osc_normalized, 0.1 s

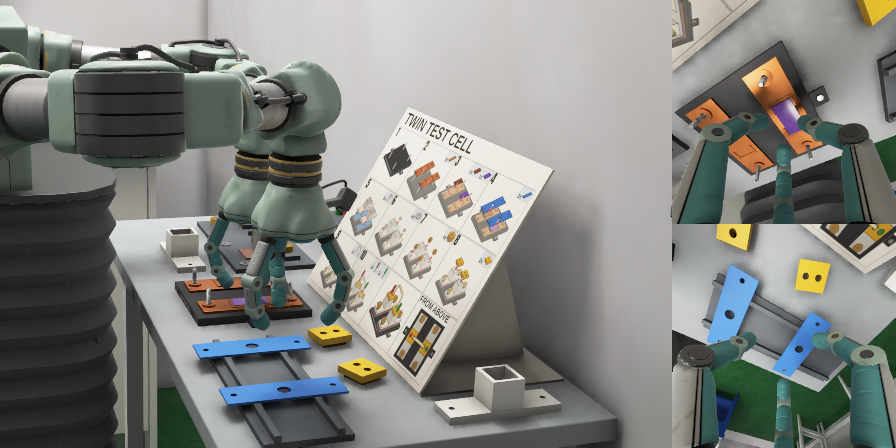R 368 -381 99, -1 0 -100, 0 -100 0, 72, tips 0 -44 147, 38 22 146, -38 22 146. L 387 -114 44, -7 0 -100, 1 -100 0, 38, tips 0 26 147, 25 -14 147, -23 -13 147. Base. Camera 10 -1537 535, 32 91 -27, 95 -32 4

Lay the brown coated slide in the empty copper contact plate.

[0.000, 0.000, 0.000, 0.000, 0.000, 0.000, -0.02, 0.000, 0.000, 0.000, 0.000, 0.000, 0.000, 0.000, 0.000, 0.000, -0.022, -0.011, 0.064, -0.001, -0.029, -0.006, 0.49, 0.000, 0.000, 0.000, 0.000, 0.000, 0.000, 0.000, 0.000, 0.000, 0.000, 0.000, 0.000]
